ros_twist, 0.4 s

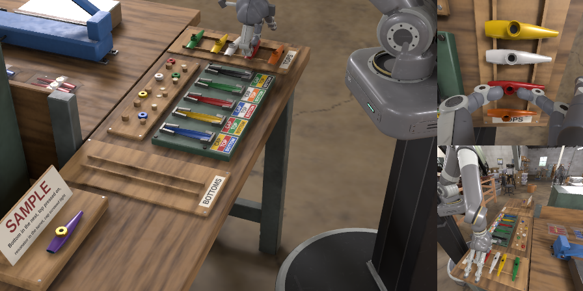R 277 -478 13, -3 -4 -100, -55 -83 6, 25, tips 0 -25 158, 30 124 157, 0 23 160, -30 123 158. Base. Camera 790 1213 976, -19 -78 -60, -97 23 1

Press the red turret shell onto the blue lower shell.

twist: {linear: {x: 0.000, y: -0.001, z: -0.001}, angular: {x: 0.00, y: 0.00, z: 0.00}}
gripper: {position: 0.013}
thumb: {thumb_x: 0.000, thumb_y: 0.016, thumb_z: 0.000}
index: {index_x: 0.000, index_y: 0.000, index_z: 0.000}
middle: {middle_x: 0.000, middle_y: -0.017, middle_z: 0.000}
ring: {ring_x: 0.000, ring_y: 0.000, ring_z: 0.000}
cmd_vel: {linear: {x: 0.000, y: 0.000}, angular: {z: 0.000}}
